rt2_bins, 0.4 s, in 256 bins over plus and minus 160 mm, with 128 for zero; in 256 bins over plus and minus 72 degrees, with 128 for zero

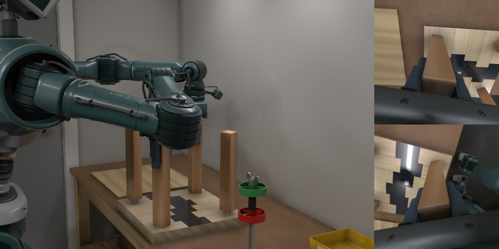R 354 -163 201, 0 0 -100, -89 -45 0, 34. L 552 37 199, 0 0 -100, -17 -99 0, 35. Base. Camera -153 -1319 549, 44 88 -20, 89 -45 0

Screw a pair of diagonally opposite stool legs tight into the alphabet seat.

0 128 128 128 128 128 128 121 128 128 128 128 128 128 192 128 128 128
